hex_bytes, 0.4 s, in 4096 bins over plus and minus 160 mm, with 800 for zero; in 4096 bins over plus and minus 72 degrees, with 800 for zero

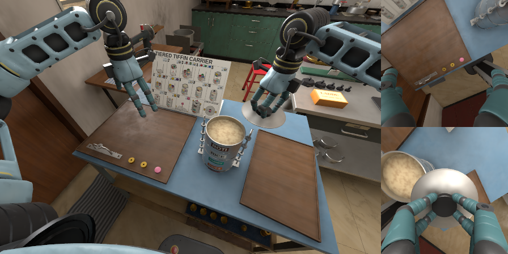R 238 314 359, 1 100 0, 86 -1 52, 25, tips 20 -20 130, 19 21 130, -19 23 131, -19 -23 131. L -172 288 375, 0 100 0, 63 0 -77, 112, tips 19 86 119, 19 -86 119, -19 -86 119, -19 87 119. Base. Head 16 48. Camera 582, 0 75 67, 100 0 0

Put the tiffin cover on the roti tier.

98B3B879E80580D7F5E878008008008008008008008008008008008007FD7FC801800800800000800800800800800800800800800800800800800800800800800
